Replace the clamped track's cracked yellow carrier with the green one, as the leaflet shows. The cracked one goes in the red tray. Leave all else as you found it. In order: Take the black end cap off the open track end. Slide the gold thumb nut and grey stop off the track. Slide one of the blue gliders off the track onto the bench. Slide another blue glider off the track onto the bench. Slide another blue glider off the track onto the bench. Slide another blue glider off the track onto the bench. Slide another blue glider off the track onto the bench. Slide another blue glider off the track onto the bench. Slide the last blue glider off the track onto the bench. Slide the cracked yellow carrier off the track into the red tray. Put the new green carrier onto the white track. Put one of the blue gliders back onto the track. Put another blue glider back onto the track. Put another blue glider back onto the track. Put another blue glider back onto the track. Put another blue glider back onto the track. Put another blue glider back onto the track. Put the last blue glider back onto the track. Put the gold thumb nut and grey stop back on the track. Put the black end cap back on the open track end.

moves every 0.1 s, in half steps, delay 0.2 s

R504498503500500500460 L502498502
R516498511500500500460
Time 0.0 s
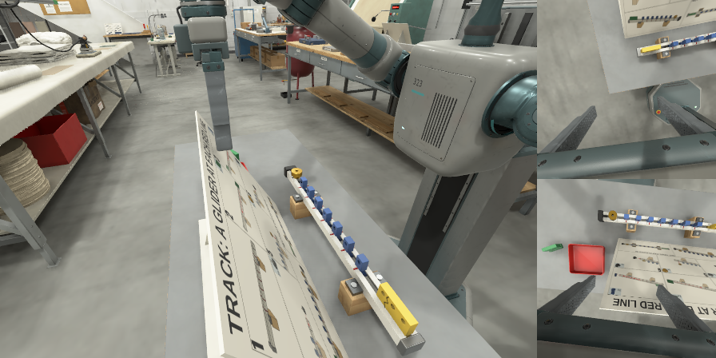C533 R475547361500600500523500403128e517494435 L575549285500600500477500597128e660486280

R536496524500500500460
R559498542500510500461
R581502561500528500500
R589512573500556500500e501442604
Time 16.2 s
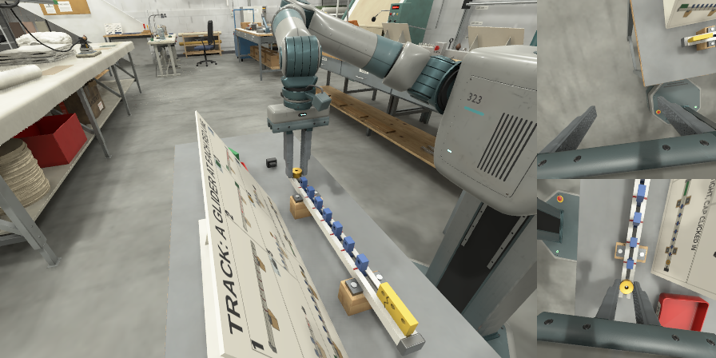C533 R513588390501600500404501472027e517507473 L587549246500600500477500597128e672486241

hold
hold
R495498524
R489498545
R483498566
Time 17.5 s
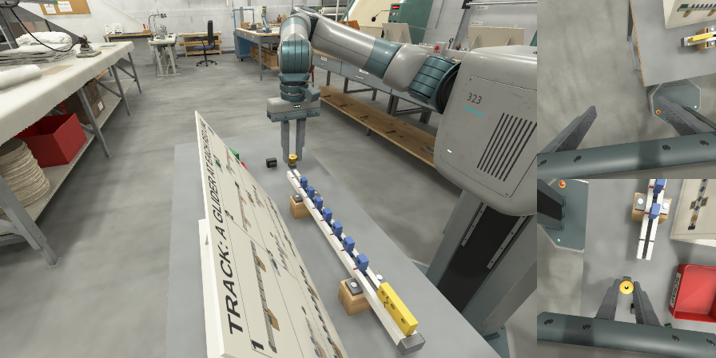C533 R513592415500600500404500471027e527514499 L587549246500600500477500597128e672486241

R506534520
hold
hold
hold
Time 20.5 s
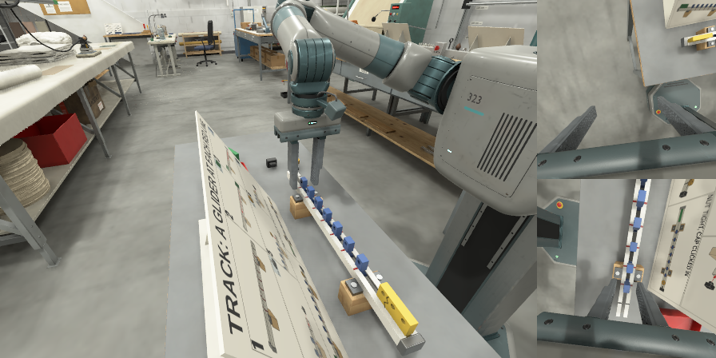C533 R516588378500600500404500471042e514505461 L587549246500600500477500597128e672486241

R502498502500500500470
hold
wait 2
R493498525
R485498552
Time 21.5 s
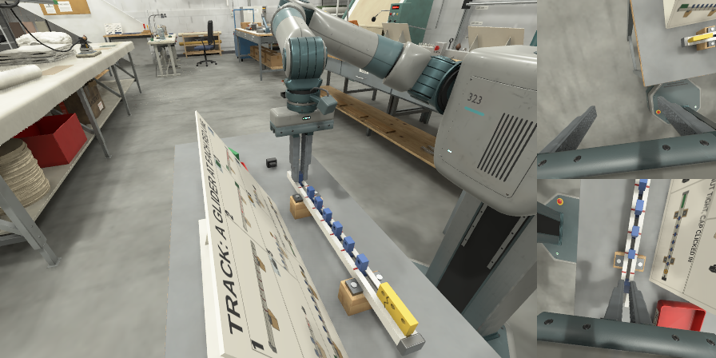C533 R513588386500600500404500471011e516507468 L587549246500600500477500597128e672486241

R476508589
R476518591
R472528596
R472534598
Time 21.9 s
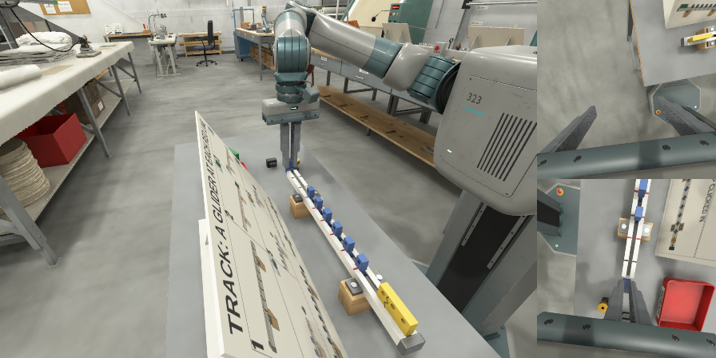C533 R509589403500600499404500471011e521510485 L587549246500600500477500597128e672486241

R480542580e526536562
R487548554e516530540
R494542527
R498532512
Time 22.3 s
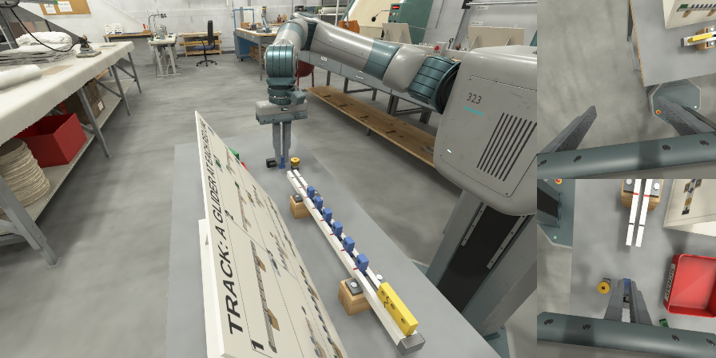C533 R504595418500600499404500471011e526517498 L587549247500600500477500597128e672486241

hold
hold
hold
hold
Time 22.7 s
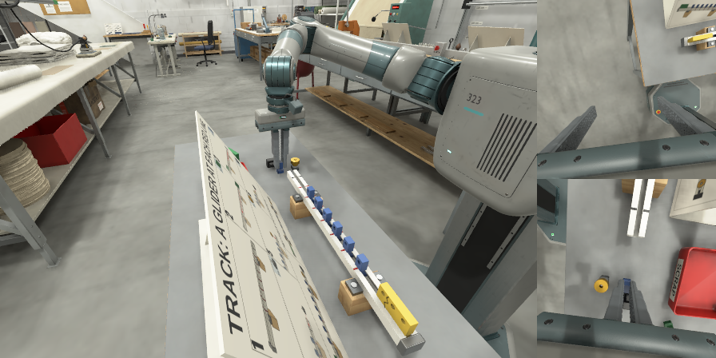C533 R503600420500600500404500471011e527520501 L587549246500600500477500597128e672486241

R502500500500500500521
hold
hold
hold
hold
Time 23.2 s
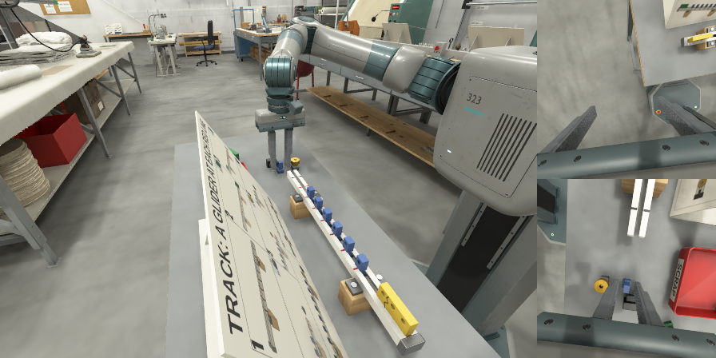C533 R503601420500600500404500471032e527520501 L587549247500600500477500597128e672486241

hold
R502474498
R507450487
R516438452
R527446416e470454429
R535462385e455452397
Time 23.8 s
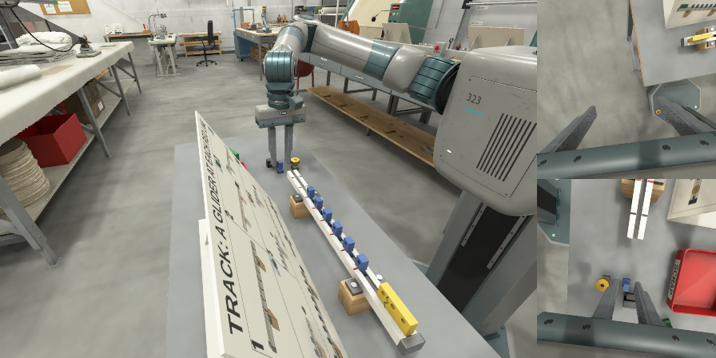C533 R504596419500600500404500471032e527518500 L587549247500600500477500597128e672486241

R541474369e453456380
R541480366e454464372
R543482366e461468370
R543486368e468474367
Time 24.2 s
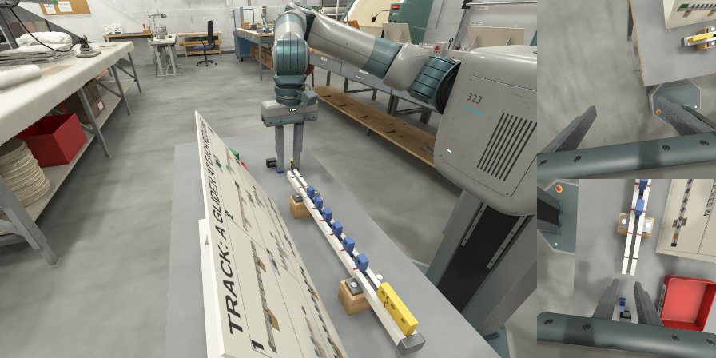C533 R509590400500600501404500471032e521511486 L587549246500600500477500597128e672486241

R543492370e473480370
R535498389e480488386
R528502414e487494412
R518502451
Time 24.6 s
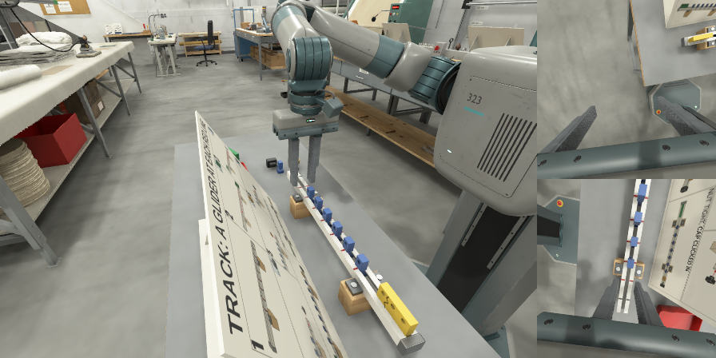C533 R517588375500600501404500471032e514505458 L587549246500600500477500597128e672486241

R509502477
hold
R502500502
hold
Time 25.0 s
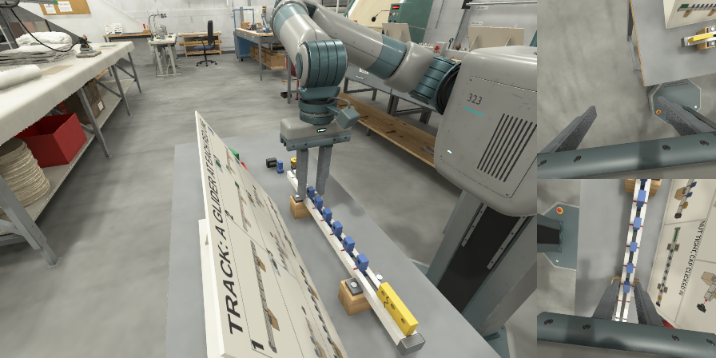C533 R519588368500600500404500471032e513504451 L587549246500600500477500597128e672486241

hold
R502498502
R502498502500500500468
hold
hold
